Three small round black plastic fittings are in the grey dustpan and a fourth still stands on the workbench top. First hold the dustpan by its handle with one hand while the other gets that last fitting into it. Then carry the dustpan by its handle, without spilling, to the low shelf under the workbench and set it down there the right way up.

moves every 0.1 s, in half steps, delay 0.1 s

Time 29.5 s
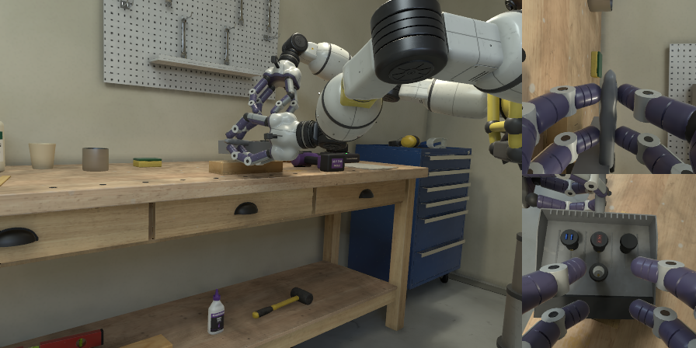C506 R508477638470585457412492547052t529461734i529539734m471539735r471461734e641442705 L483506582416513552491401509016t529520734i529479734m471477734r471519734e564454429

R572444450534486507500 L576504446505514498500e538506415
R571462439537484505500 L580504444506516499500
R577476432537484503500 L582510443504518498500
R586476428535484504500 L584512442504518498500
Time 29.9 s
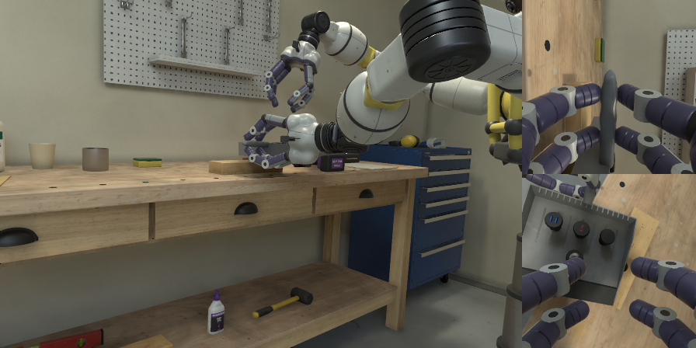C506 R524467627465591479410473533052t529461734i529539734m471538735r471461734e648424707 L501507570422512562492401510016t529520734i529479734m471478734r471519734e574456407

R599474433534486507500 L587514445504516498500i499530487m499534484r499472488e557516413
R602474440532486507500 L586520448504516498500
R605476446532488507500 L582528449504516498500
R607478449534490507500e522428475 L580540453503514497500
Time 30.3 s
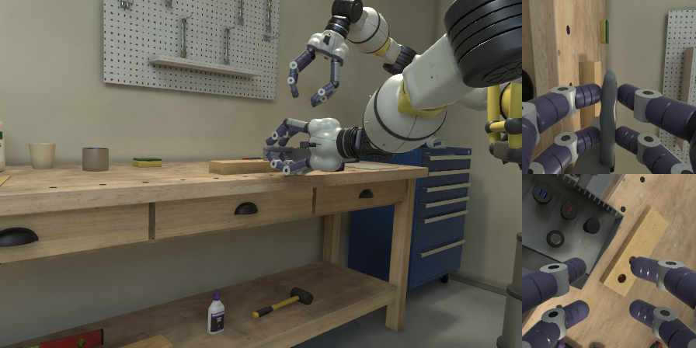C506 R545461615458591498411459518052t529461734i529539734m471538735r471461734e653411706 L519511559430512570493401510016t529520734i529479734m471478734r471519734e586460390

R605476450536492506500 L571558463505512498500
R599476457538496502500 L558572478505510498500
R585484464537498499500 L540588491e504538498
R568486471531500497500 L525582502e485530516
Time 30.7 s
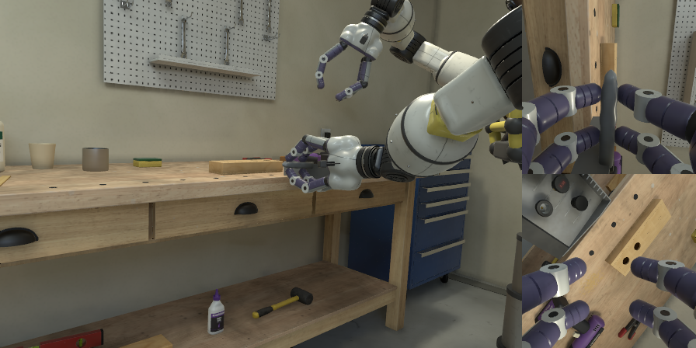C506 R565456607451585519414449502052t529461734i529539734m471538735r471461734e657395697 L532525554434512575493401509016t529521734i529479734m471478734r471519734e592468383

R547490483522502495500 L518570510e482532523
R528494489515502493500 L516554510e485528520
R513498494 L508536507e491518513
R504502498 L502522505
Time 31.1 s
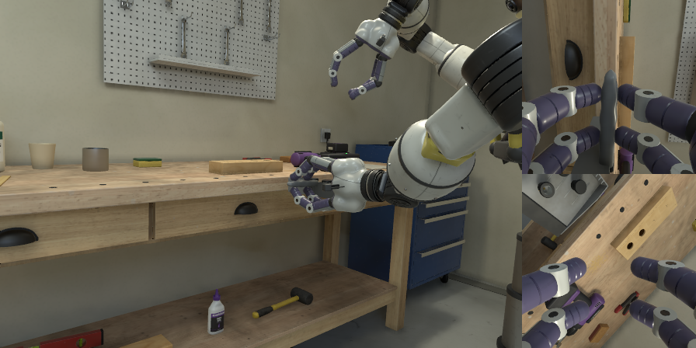C506 R572455605452583530413451497052t529461734i529539734m471538735r471461734e656389690 L535537555434511575494401509016t529521734i529479734m471478734r471519734e589474388

L500508504
hold
R501500497 L500500500500500496500
hold
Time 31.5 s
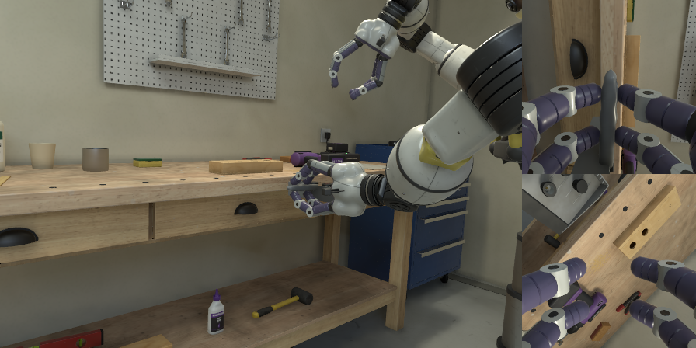C506 R572455605453583530412452497052t529461734i529539734m471538735r471461734e656389689 L535539556435512575493401510016t529521734i529479734m471478734r471519734e588475388

hold
hold
R500504500 L500502500e504510498
R500510500e497516499 L500508500e509524491
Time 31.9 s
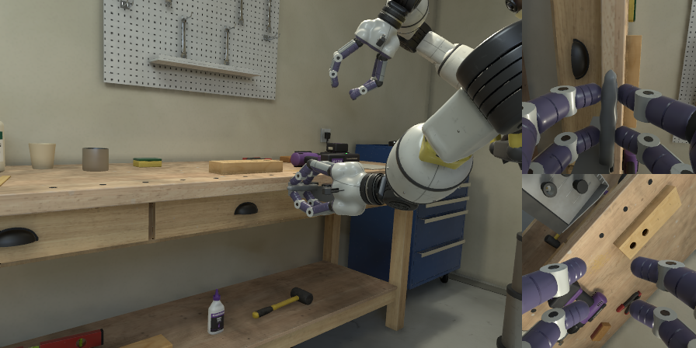C506 R572455605453583530412452497052t529461734i529539734m471538735r471461734e656389689 L535539556435512575493401510016t529521734i529479734m471478734r471519734e588475388

R500516500e494526501 L502516499e514538487
R500524500e492534501 L502522499e516548486
R500530500e494538501 L500528500e515552489
R500536500e493544499 L500534500t501479491i499529487m499534484r499471487e513558490
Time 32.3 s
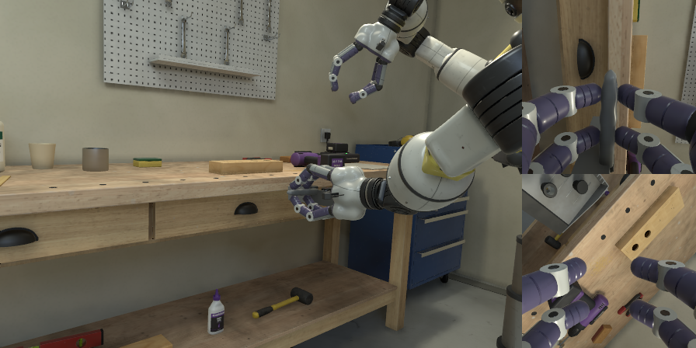C506 R573460605453583529412452497052t529461734i529539734m471538735r471461734e655396690 L535544556435513574492401510016t529521734i529479734m471478734r471519734e591484386

R500540500e493548499 L500540500e513562490
R500548500e491552500 L502548499e514566492
R498550501e491550500 L502548499i499529487m499534484r499472488e512564492
R500548500e493548499 L502544499e508558494
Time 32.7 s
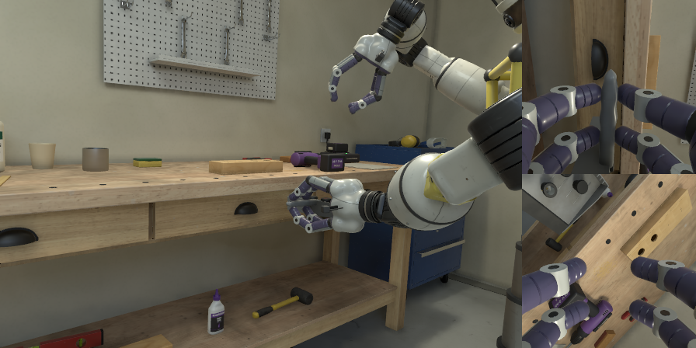C506 R572469605453583530412452497052t529461734i529539734m471538735r471461734e653406690 L535553556435513575492401510016t529521734i529479734m471478734r471519734e593497385

R500544500e496548500 L500542500e508554494
R500542500e496548500 L500540500i499529487m499534484r499471487e508554494
R500544500e494548501 L500542500e508556494
R500542500e496546500 L500540500e506552495
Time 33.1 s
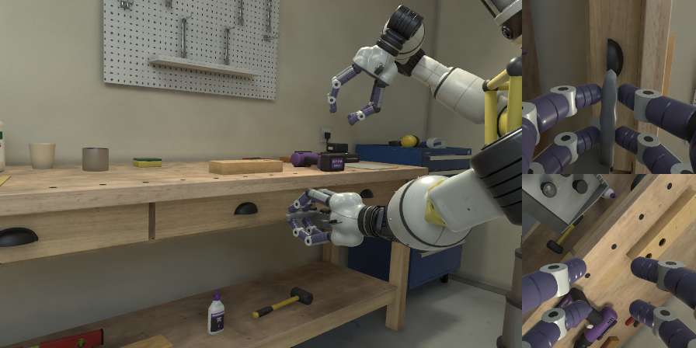C506 R572477605453583530412452497052t529461734i529539734m471538735r471461734e653414691 L535561556435513575492401510016t529521734i529479734m471478734r471519734e594505384

R500542500e495546498 L500540500e506552495
R500544500e495546498 L502542499e506552495
R500542500e494546501 L502542499e506552495
R500540500e494546501 L500540500e505550496
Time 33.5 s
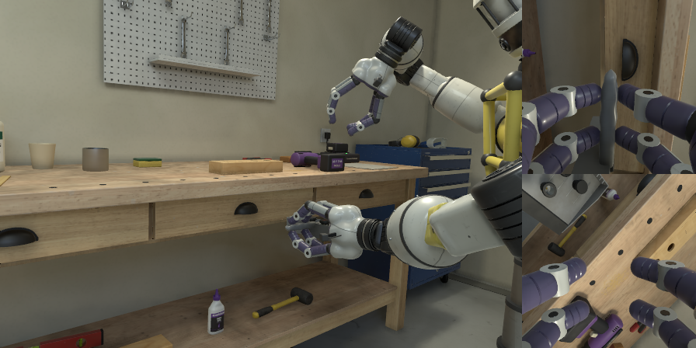C506 R572488605453583530412452497052t529461734i529539734m471538735r471461734e651426691 L535572556435513575492401510016t529521734i529479734m471478734r471519734e595519383

R500538500e496544500 L500538500e505548496
R500544500e493546499 L500542500e505552496
R500544500e493546499 L500542500e505552496
R500542500e493546499 L500540500e505550496
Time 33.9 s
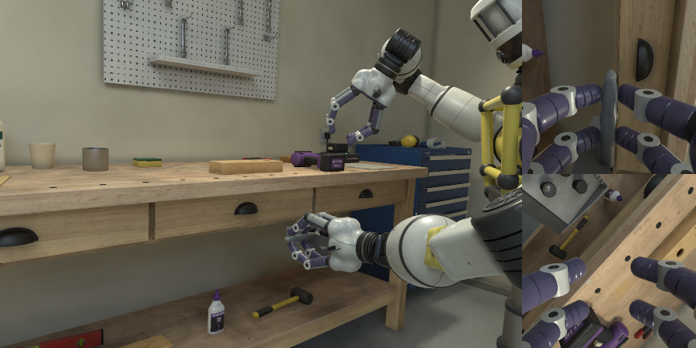C506 R572496605453583530412452497052t529461734i529539734m471538735r471461734e650433691 L535579556435513575493401510016t529521734i529479734m471478734r471519734e596527383

R500540500e494546501 L502540499e505550496
R500546500e492548501 L500544500e505552496
R498542501e491544500 L500540500e503548497
R500540500e491544500 L500540500e503548497
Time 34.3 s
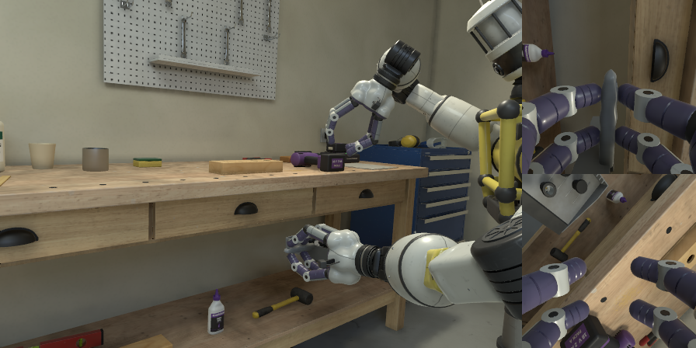C506 R572506605453583530412452497052t529461734i529539734m471538735r471461734e649446692 L535590556435513575492401510016t529521734i529479734m471478734r471519734e597540382

R500538500e493542499 L502536499i499528487m499534483r499472487e503546497
R500542500e491546500 L503540501e503550497
R498542501e491546500 L501538502e503550497
R500544500e489546500 L500544500e503552497
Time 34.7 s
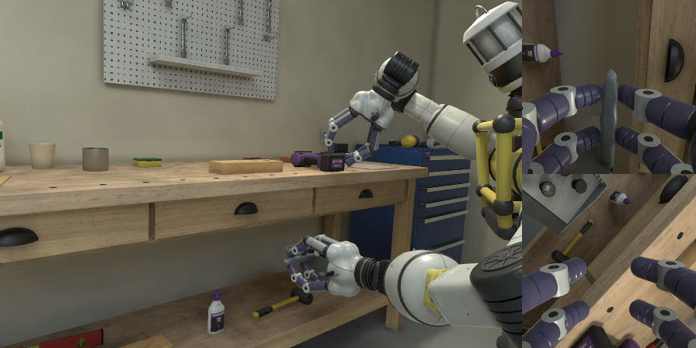C506 R572513605453583530412452497052t529461734i529539734m471538735r471461734e647453692 L535597556435513575493401510015t529521734i529480733m471478734r471519734e597547382

R500544500e489546500 L500544500e503552497
R500542500e489546500 L500542500e503550497
R500538500e491542500 L500536500e503546497
R500538500e489544500 L500538500e503546497
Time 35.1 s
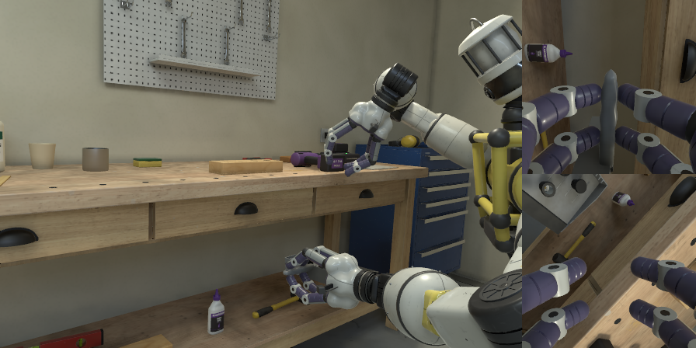C506 R572522605453583530412452497052t529461734i529539734m471538735r471461734e645463693 L535606556435513575493401510015t529521734i529480733m471478734r471519734e597558381

R500538500e489542500 L500536500503500497500e501546497
R500540500e489546500 L500540500i499528488m499534484r499471487e503550497
R500544500e487548499 L500542500e503554497
R500546500501500497500e485550500 L500542500e501552497
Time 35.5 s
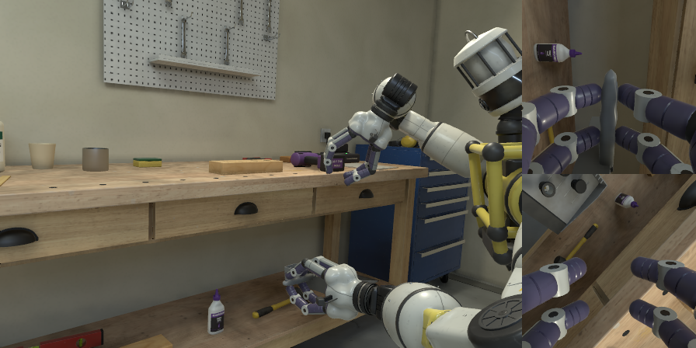C506 R572532605453583530412452497052t529461734i529539734m471538735r471461734e643475693 L535616556435513575492401510015t529521734i529480733m471478734r471519734e598570381

R500544500e485548500 L500540500e501552497
R499542498e486548502 L500542500e503552497
R500542500e486548502 L500544500e503554497
R500542500e486548502 L500540500e503554497
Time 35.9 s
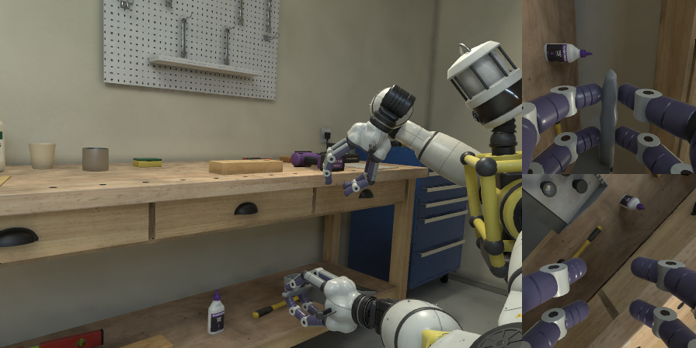C506 R572541605454584530412453497052t529461734i529539734m471538735r471461734e640485694 L535625556435513575492401510015t529521734i529480733m471478734r471519734e598581380

R500542500e486548502 L500540500e503554497
R500542500e484550503 L500540500e503554497
R502538499e483548501 L501536502e503554497
R500532500e485544500 L501530502e503550497
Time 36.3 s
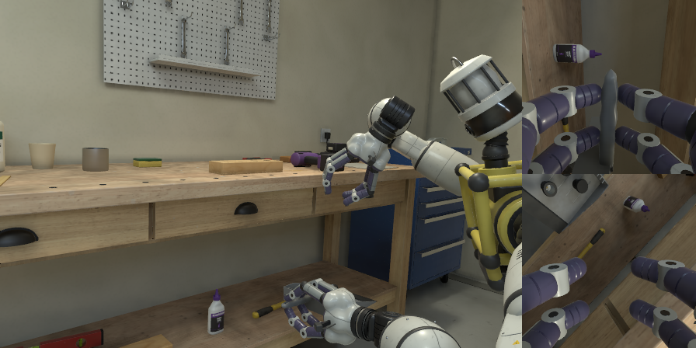C506 R572549605454584529412452497052t529461734i529539734m471538735r471461734e637495694 L535633556435513575492401510015t529521734i529480733m471478734r471519734e598592379

R500526500e487538499 L500524500e503544497
R502518499501500502500e489530500 L500518500e503536497
R502512499e493518499 L500510500504500500500e505528498
R502504499e497508497 L500500500e506516499
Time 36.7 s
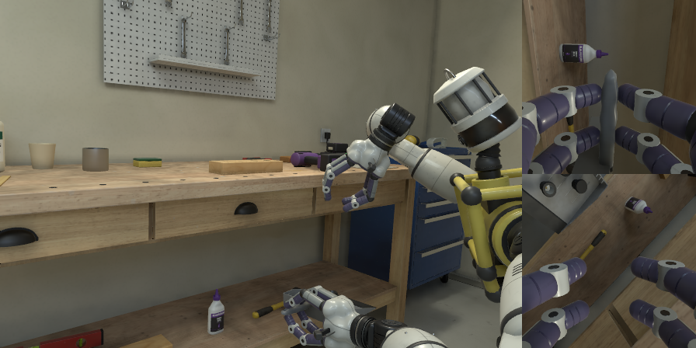C506 R572553605453583530413451496052t529461734i529539734m471538735r471461734e635501694 L535637556435512575493401510015t529521734i529480733m471478734r471519734e599599379

Le506508499
Li499527488m499534484r499471487
hold
hold
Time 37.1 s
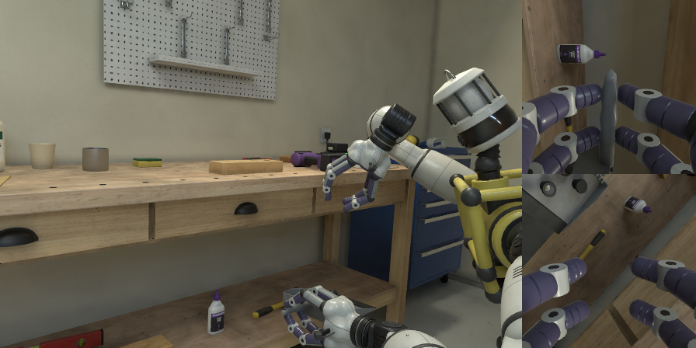C506 R572553605453583530413452497052t529461734i529539734m471538735r471461734e634501694 L535637556435512575493401510015t529521734i529480733m471478734r471519734e599600379

L497502508501500497500
L492504517
L485508531
L478512543503498497500
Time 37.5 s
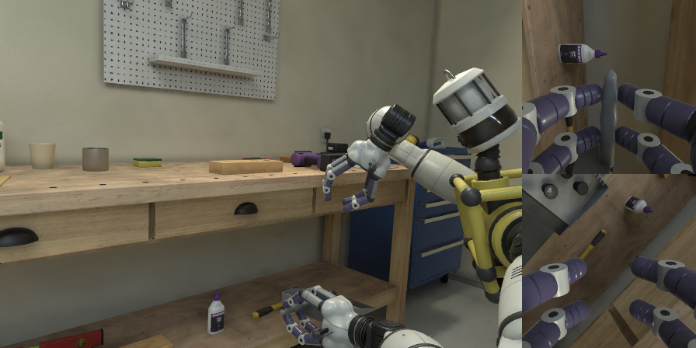C506 R572553605453583530412452497052t529461734i529539734m471538735r471461734e634502694 L533638559435512575493401510015t529521734i529480733m471478734r471519734e597603382

L467518559
L461522575501496497500
L455524589
L453524596
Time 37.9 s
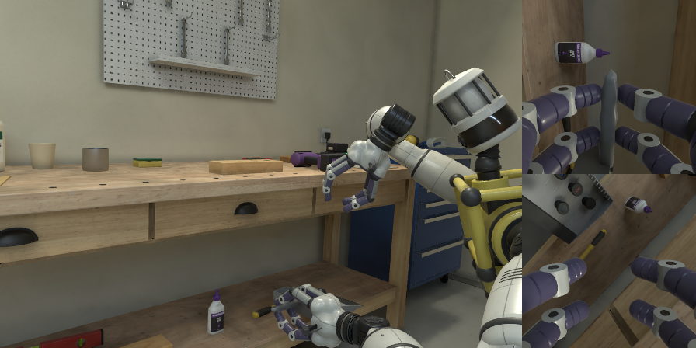C506 R572553605453583530412452497052t529461734i529539734m471538735r471461734e634502694 L525642574433512574493401510015t529521734i529480733m471478734r471519734e588615396

R500500500 L451524599503496497500
L455524599
L458522600
L458522600500496496500t501478490i499527488m499534484r499471487
